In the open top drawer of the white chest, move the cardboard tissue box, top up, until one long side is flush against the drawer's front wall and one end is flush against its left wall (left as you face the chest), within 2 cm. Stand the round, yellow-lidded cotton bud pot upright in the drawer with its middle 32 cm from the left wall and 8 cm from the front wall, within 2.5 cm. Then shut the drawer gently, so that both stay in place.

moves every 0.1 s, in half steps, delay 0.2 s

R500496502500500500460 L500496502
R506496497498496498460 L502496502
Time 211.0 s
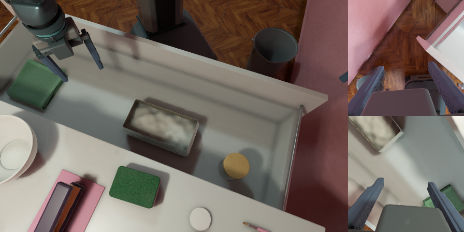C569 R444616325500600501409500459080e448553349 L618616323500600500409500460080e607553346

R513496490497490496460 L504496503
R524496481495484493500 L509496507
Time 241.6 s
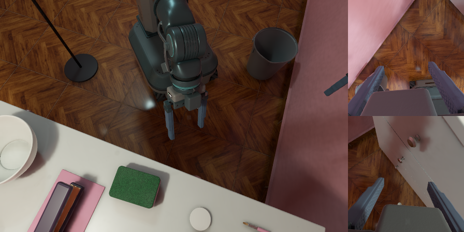C569 R509639293503590456411483458079e500583344 L630646329500600500409500460080e617583351

hold
hold
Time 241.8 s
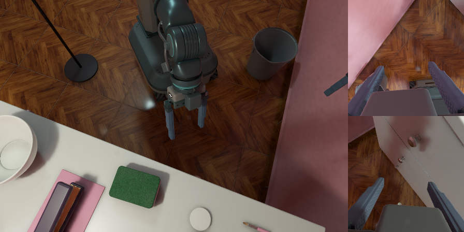C569 R510639293503590456411483458079e500583344 L630646329500600500409500460080e617583351

hold
hold
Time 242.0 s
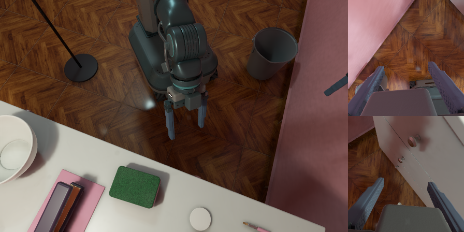C569 R510639293503590456411483458079e500583344 L630646329500600500409500460080e617583351

hold
hold
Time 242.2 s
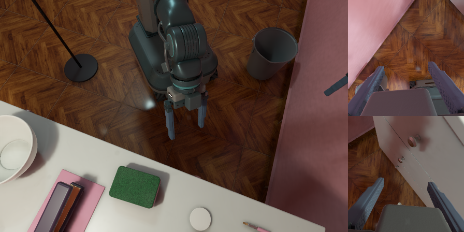C569 R510639293503590456411483458079e500583344 L630646329500600500409500460080e617583351

hold
hold
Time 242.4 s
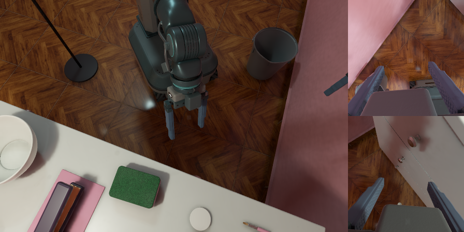C569 R510639293503590456411483458079e500583344 L630646329500600500409500460080e617583351

done
